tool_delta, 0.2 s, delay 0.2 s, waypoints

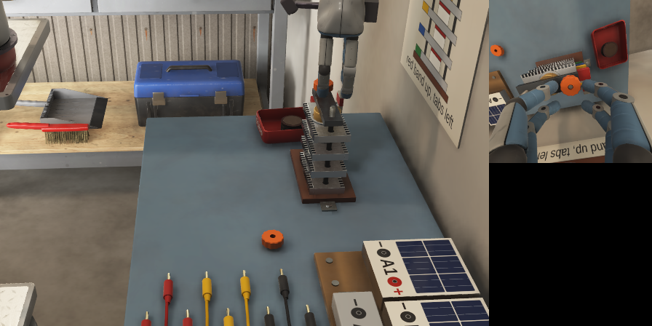R 149 452 942, 1 100 0, 13 0 99, 36, tips 18 -26 147, 18 26 147, -18 25 146, -18 -25 146. Camera 1455, 1 54 84, 100 -1 0

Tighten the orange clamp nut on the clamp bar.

R508515500500501387501t500499500i500501500m500500500r500500500
